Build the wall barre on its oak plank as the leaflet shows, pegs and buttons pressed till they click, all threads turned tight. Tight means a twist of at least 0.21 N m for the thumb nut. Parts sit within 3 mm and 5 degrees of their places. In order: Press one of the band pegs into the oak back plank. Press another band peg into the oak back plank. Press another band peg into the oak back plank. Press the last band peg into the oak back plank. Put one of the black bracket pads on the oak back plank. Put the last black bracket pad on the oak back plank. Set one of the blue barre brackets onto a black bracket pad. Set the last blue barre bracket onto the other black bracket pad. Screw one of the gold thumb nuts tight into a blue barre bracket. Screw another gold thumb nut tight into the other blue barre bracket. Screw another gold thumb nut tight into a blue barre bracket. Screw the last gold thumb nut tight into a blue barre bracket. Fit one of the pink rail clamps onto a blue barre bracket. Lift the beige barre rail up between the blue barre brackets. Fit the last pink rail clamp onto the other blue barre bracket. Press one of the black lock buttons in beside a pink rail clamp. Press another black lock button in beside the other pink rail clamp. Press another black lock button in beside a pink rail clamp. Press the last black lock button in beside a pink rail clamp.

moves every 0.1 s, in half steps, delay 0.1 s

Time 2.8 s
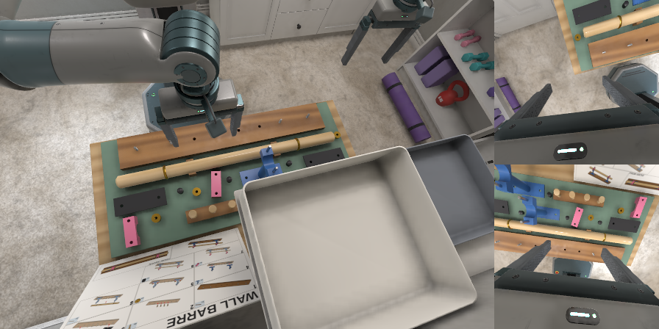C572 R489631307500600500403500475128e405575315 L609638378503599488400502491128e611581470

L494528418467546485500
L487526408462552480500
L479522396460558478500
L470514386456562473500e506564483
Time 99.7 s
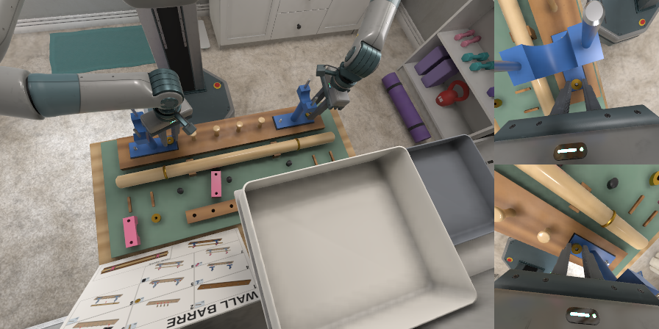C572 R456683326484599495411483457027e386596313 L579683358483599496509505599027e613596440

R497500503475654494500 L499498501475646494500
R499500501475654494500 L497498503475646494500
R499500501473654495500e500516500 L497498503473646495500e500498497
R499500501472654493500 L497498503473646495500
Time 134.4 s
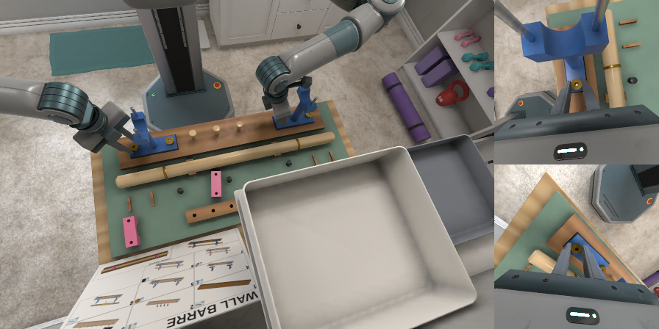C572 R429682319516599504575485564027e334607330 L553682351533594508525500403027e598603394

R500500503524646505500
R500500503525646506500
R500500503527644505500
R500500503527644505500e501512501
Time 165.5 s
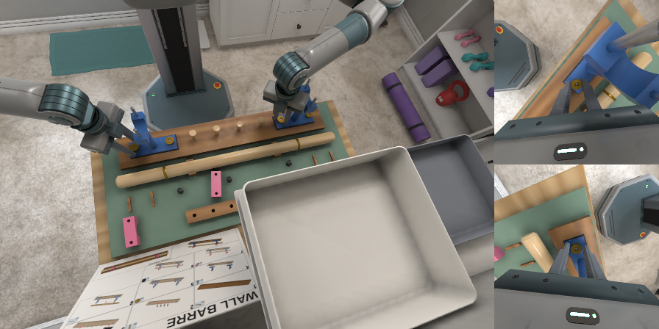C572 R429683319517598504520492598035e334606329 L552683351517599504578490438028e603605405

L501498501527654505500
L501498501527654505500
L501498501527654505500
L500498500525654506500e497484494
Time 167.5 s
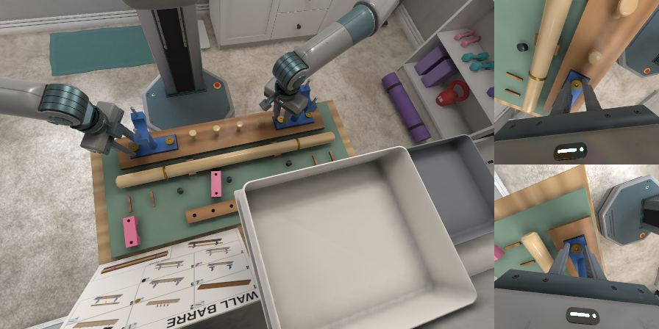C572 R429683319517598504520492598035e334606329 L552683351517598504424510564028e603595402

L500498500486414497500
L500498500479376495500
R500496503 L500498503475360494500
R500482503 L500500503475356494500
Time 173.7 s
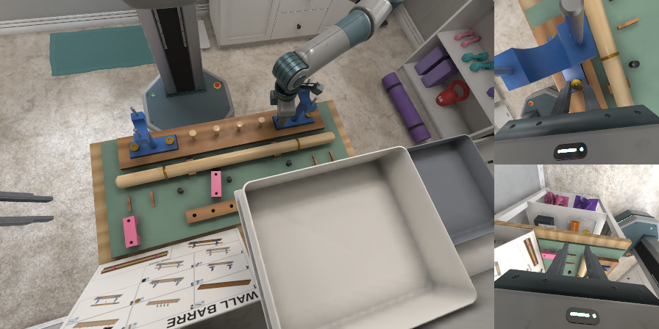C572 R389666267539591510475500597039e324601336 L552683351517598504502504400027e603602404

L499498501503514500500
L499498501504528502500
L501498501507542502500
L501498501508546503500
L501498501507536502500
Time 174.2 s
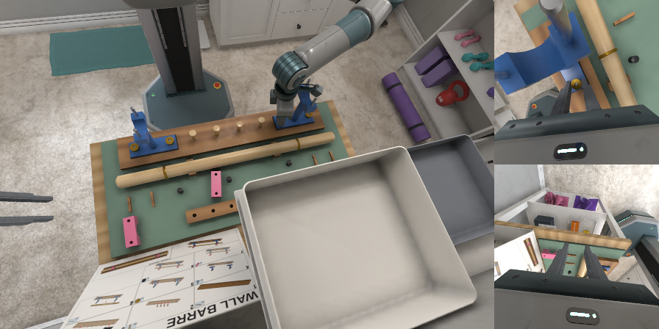C572 R389666267539591510475500597039e324601336 L552683351517598504489506401027e603601404

hold
hold
hold
hold
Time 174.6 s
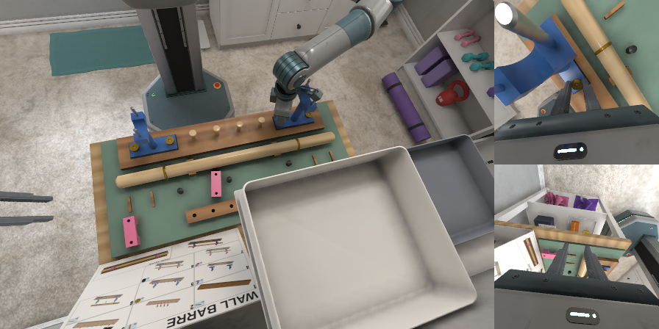C572 R389666267539591510475500597039e324601336 L552683351517599504477508403027e603601404

hold
R523504495500500500540 L499500501501502501527
R546512487500500500540
R573520478500498500534
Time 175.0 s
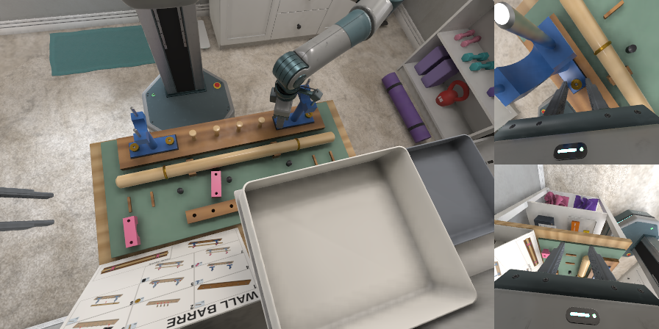C572 R391667266539591510475500597079e325601335 L552683351516599504477508403054e603601404

R591526472 L501496501
R604530468 L501482501
R614534467 L501464501
R616536465 L500448503
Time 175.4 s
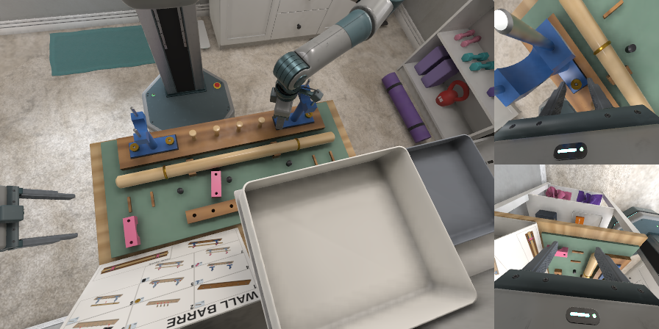C572 R406671262539591511474499597093e336604328 L552682351516599504476508403054e604600404

R617538464 L497440500
R614540467 L479442484499494501500
R608542469 L457450460498486504500
R594542475 L431460436498478507500
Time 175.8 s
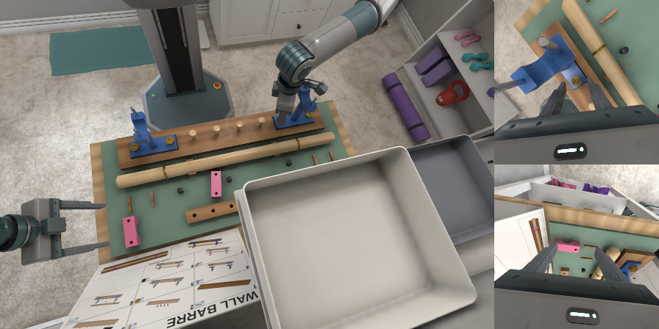C572 R424677256539591511474499597093e352608321 L550673349515599504479507403054e603597402

R577540480 L412472421497472508500
R550528486 L400482411495468510500
R527514494 L391494407495466510500e430506399
Re517500495 L388508407494464511500
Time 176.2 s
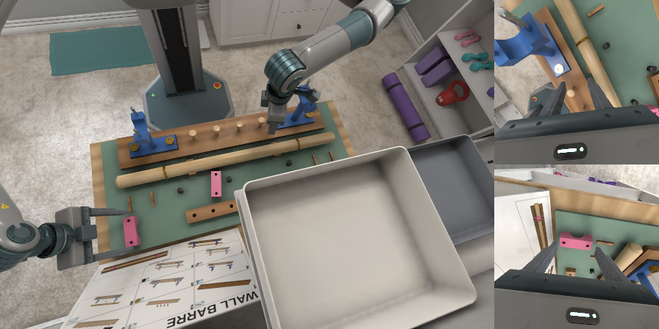C572 R434683253539591511474499597093e361611318 L536670335510599505494505400054e594597387

L387520409494464511500
L391530413491464511500
L398538420491464511500
L410540433491468511500
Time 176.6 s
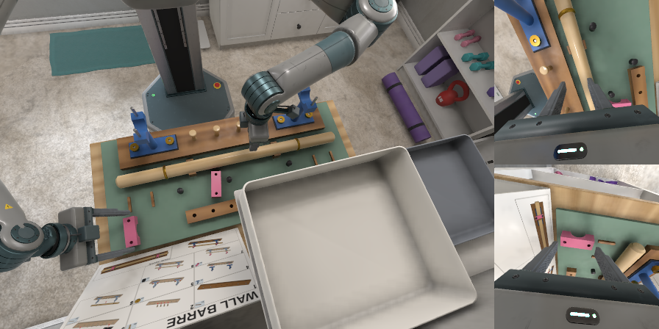C572 R434683253539591511475500597093e362610318 L520674321504600503513503401054e582600374

L427536448491474508500
L451526469494482505500
L474514484
hold
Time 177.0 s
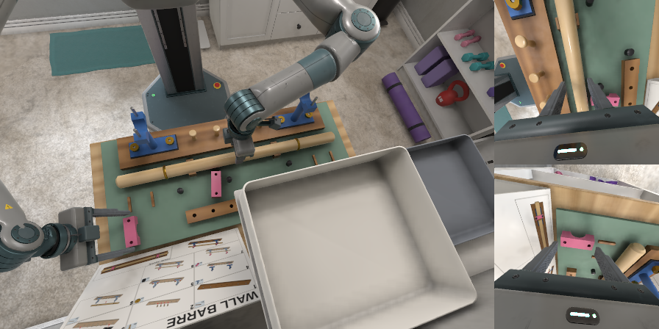C572 R434683253539591511475500597093e361610318 L511679314500600500525500403054e576604368

hold
hold
hold
R501514501 L503512503
R501530501 L503528503
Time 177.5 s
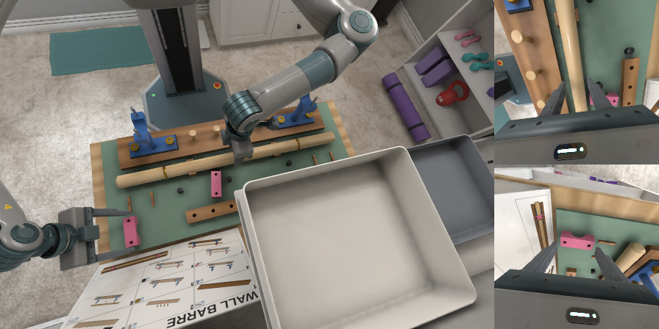C572 R434683253539591510475500597093e362610318 L510679314500600500525500403054e576604368

R500542503 L504544502
R500540503 L504552502
R497528503 L501548501
R499514501 L500540503
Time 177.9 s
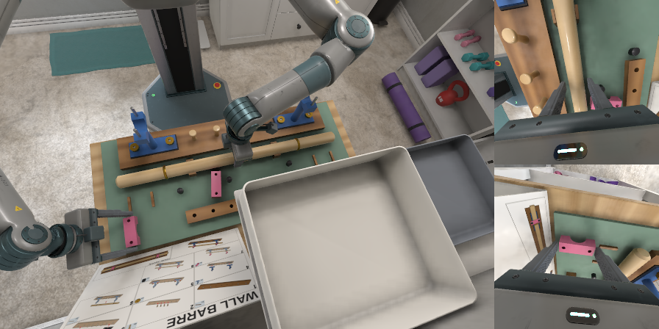C572 R434690253539591511474500597093e363613318 L511687314500600500525500403054e575609369

hold
L500512503
L500504503
hold
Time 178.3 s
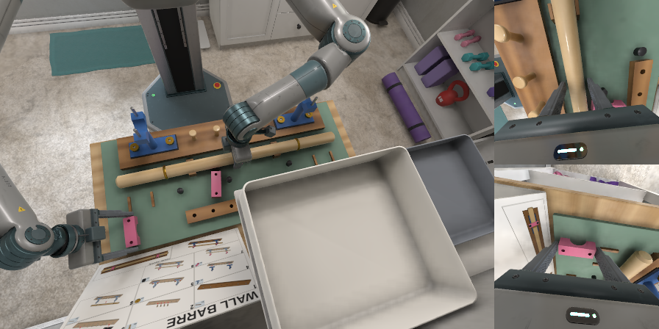C572 R434690253539591511475500597093e363614318 L511690314500600500525500403054e575610369

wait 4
R501496504
hold
hold
hold
R500498503500500500460 L501498501500500500460
R500498503500500500460 L501498501500500500460
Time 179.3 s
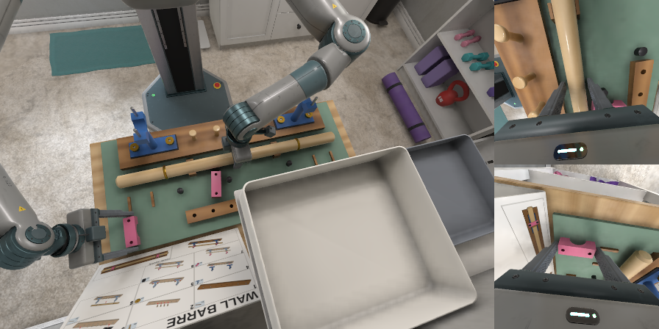C572 R434690253539591511475500597093e363614318 L511690314500600500525500403054e575610369

R500498503500500500460 L501498501500500500460
R500498503500500500490 L500498503500500500490
R500494503500500500490 L500492503500500500490
R500478503500500500490 L500468503500500500490
R496460504 L500438503
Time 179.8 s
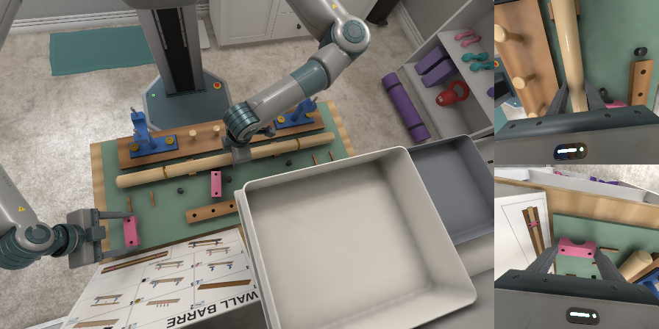C572 R434690253539591511475500597085e363614318 L511690314500600500525500403039e575610369

R470440509 L500398500
R439430516 L499368501
R403430522 L497350503
R379434526 L496340504
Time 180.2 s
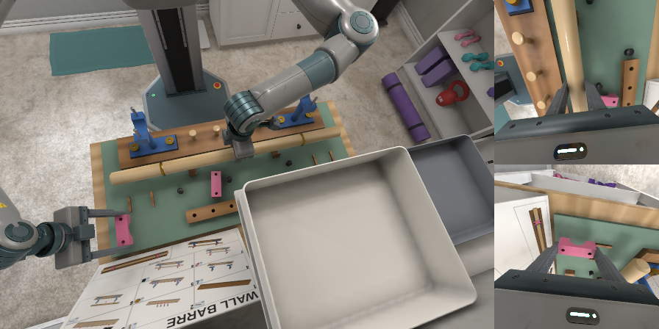C572 R427681255539591510475500597085e355609320 L511673314500600500525500403039e576601368

R362440528 L495340510
R356448531500500500500 L495342515
R353452531 L493350528e500414503
R350456531 L489360541
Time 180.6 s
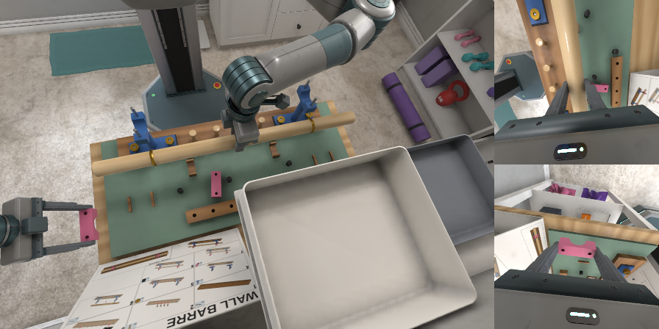C572 R406673258539591510475500597085e338605327 L510650316500600500525500403039e577589368

R349460529e419474551 L485378558
R352464529 L484400570
R372468527 L482432583
R397476522 L480462590
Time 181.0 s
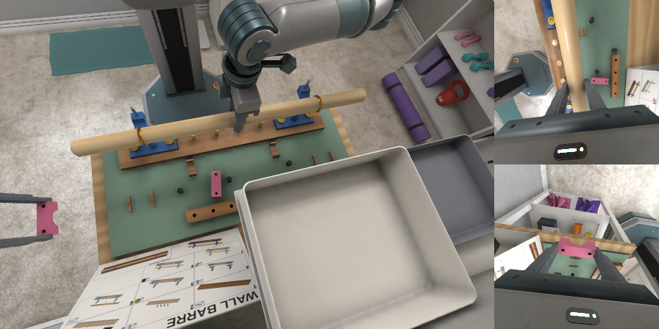C572 R383668262540591510475500597085e325601335 L507634325500600500525500403039e578579370

R436482514 L480494587
L485516577
L490518553
R497496503 L495512532
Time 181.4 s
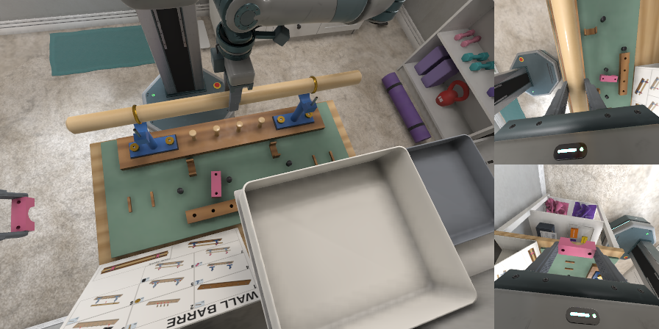C572 R375666263539591510475500597085e322600338 L504634337500600500525500403039e580579373

hold
hold
hold
R501496504
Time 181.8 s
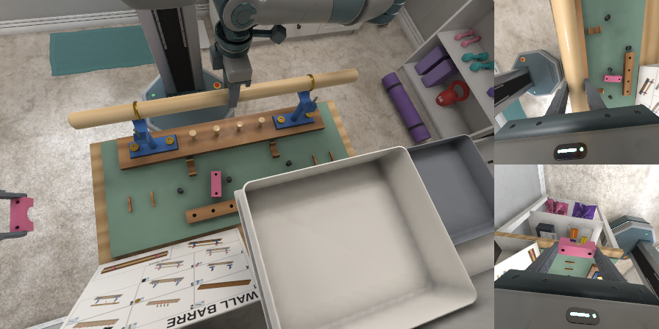C572 R375666263539591510475500597085e322600338 L504635338500600500525500403039e580579373

hold
hold
L503496503
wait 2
L504516504499500501500
L504536504
L504558504
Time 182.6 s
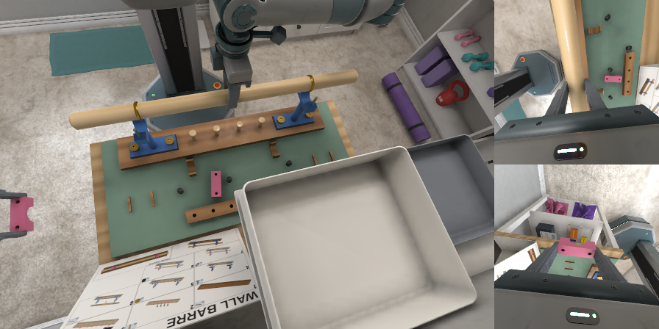C572 R375666263539591510475500597085e321600338 L504638338500600500525500403039e581581373

L503566503
L500566503
L500560503
L500546503e503526500
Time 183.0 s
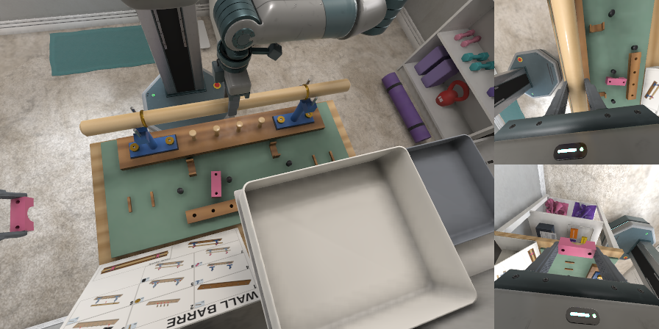C572 R375666263539591510475500597085e321600338 L504648338500600500525500403039e582588373

L501532504
L501516504
hold
hold
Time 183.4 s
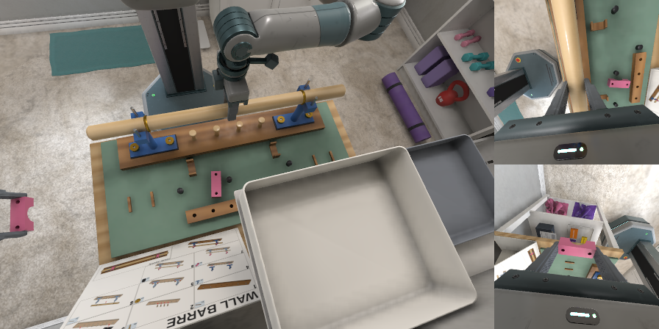C572 R375666263539591510475500597085e321600338 L504653338500600500525500403039e582590373

hold
R518484516 L501500504499500501512
R537470531
R558452547 L503502503
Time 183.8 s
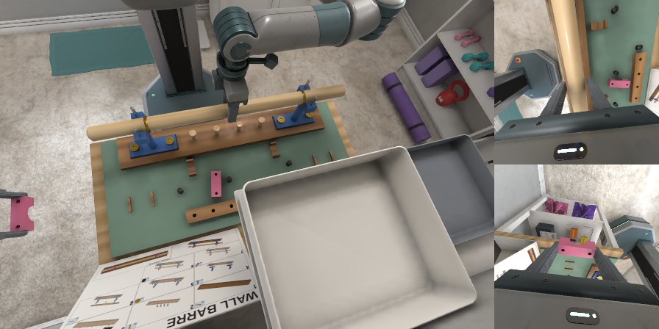C572 R376665265539591510475500597085e321600339 L504653338500600499525499403051e582590373

R573442560 L503498503
R583434571 L501478501
R591428576501500499500 L501454501
R596424582 L501432501
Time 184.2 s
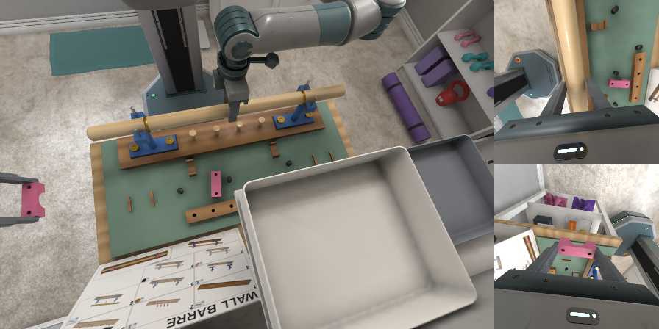C572 R388656274539592510475500597085e318597341 L504651338499600499525499403051e582589373

R602422585e500470497 L501422501
R605424588 L500426489501492501500
R607424591 L497438473500482503500
R607428594 L496458455500470506500
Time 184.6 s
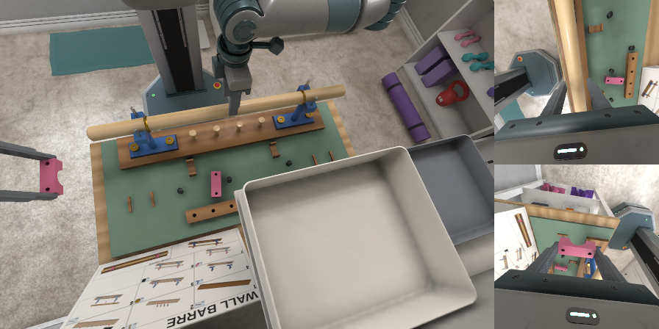C572 R403645287539592510475500597085e318593341 L504640337499600499528500404051e581583373

R607430594 L493476440497462506500
R607438597 L492496430497456506500
R607446597 L492512425496452507500
R606456595e536474469 L491530423496450507500
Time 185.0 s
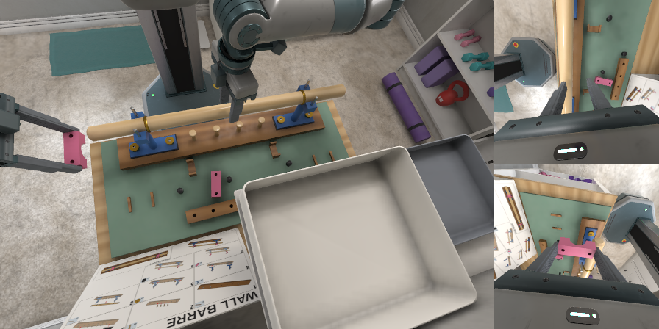C572 R419635301539592510475500597085e321589338 L503638327496600498548500412051e578582370

R605466594500500497500 L490544422496448507500
R599478588 L488556423494446505500
R592494584 L487564425493446504500
R580510570 L485572426491446505500
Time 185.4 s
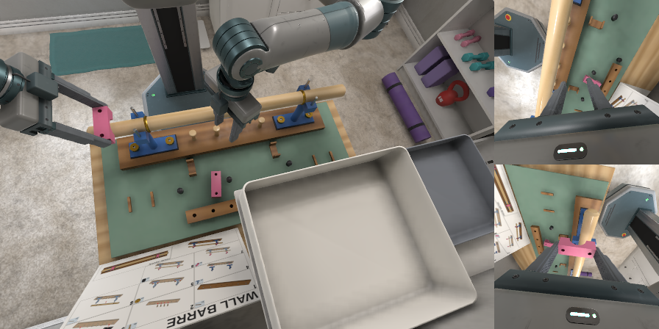C572 R435632315540591509475501597085e328586333 L501645315494600495570501429051e575586367

R568520557 L485576426491446505500
R544518538 L487580427491446505500
R526510522501500501500 L488582429491446505500
R510502510 L488582432490446504500
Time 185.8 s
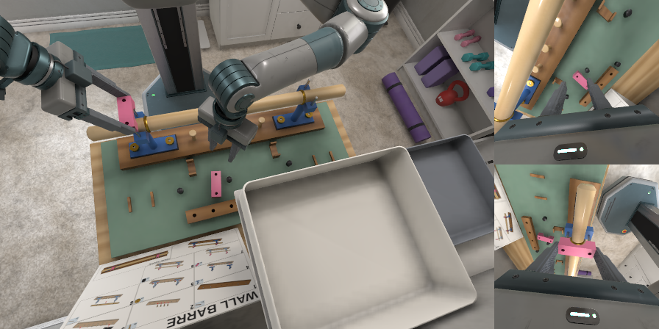C572 R443634322540591510475500597085e333586329 L499658303494599489588501452051e570593363

R503500506500500500500 L487582433491448503500
L487580433491448503500
L489580436491450503500
L491576440490452501500e457542477
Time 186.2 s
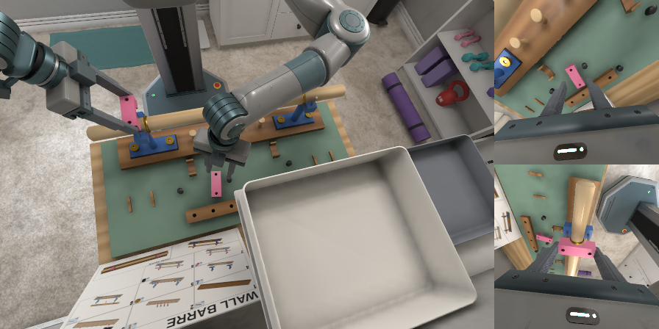C572 R443635322540591510475500597085e334586329 L497670292496599484598501478051e564601359

R501496501e504494499 L492572445492454500500
L493562452492460500500
L494550459493466501500
L497534473494478500500
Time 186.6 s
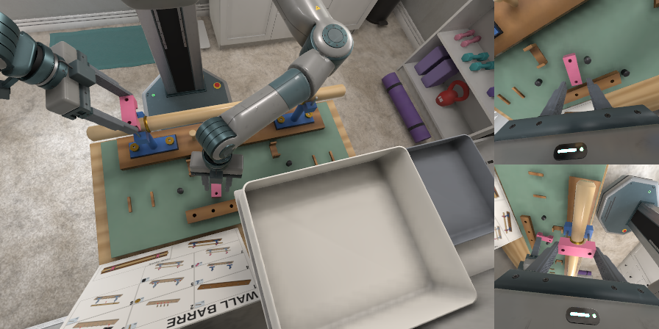C572 R443635322540591510475500597085e334586329 L496681284500598480600500501051e558606356

hold
hold
hold
hold
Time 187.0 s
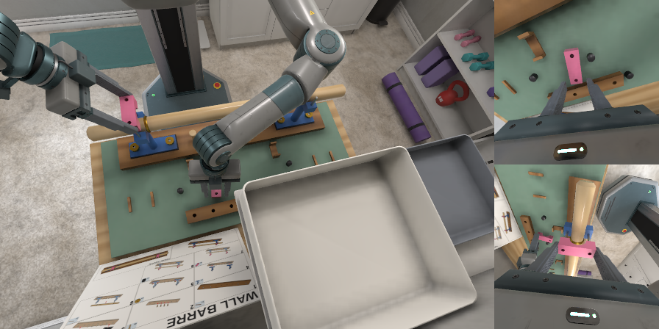C572 R443635322540591510475500597085e334585329 L496683282501598479600500506051e556608355

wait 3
R501498501
hold
hold
R501504501 L500516503500500500495
R501508501499500501500 L500532503
R501510501 L500542503
R500510503 L501540501
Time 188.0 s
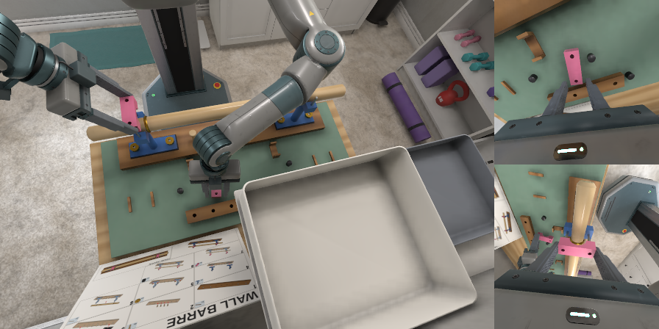C572 R443636322540591510475500597085e334586329 L496686282501598479600500506046e555610355

R501510504 L501526501
R501510504
hold
hold
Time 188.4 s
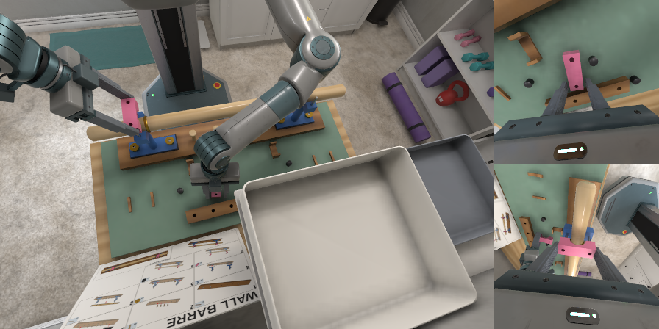C572 R443638322539591510475500597085e334587329 L496691282501598479600500506046e555612356

hold
hold
R501512501 L503498503500500500460
R501528501 L503498503500500500460
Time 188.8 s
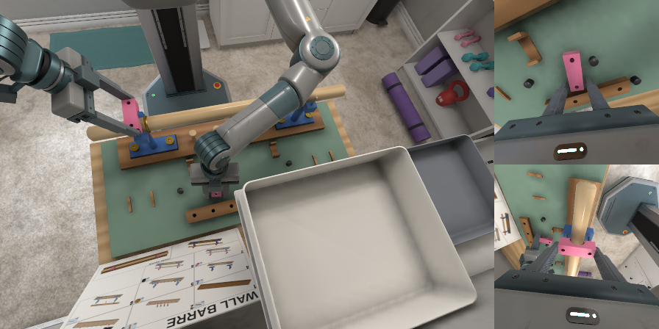C572 R443638322539591510475500597085e334587329 L496691282501598479600500506042e555612356

R503540503 L501498501500500500460
R503544503 L501494501500500500490
R503536503 L501474501500500500490
R503526503 L505448506500500500490
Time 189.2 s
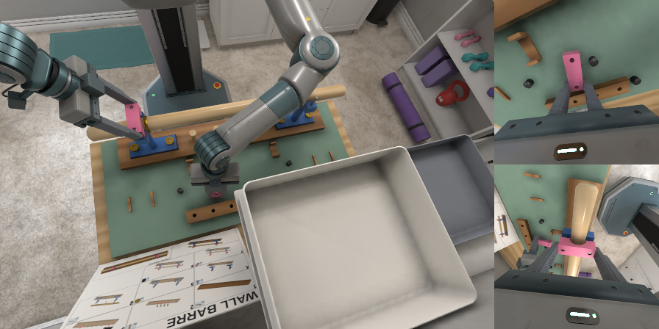C572 R443645322539592510475500597085e333591329 L496690282501598479600500506032e555612356

R503514503 L520422525499500501500
R503506503500500500500 L542404545499498501500
L566398564499496501500
L581396575499494501500
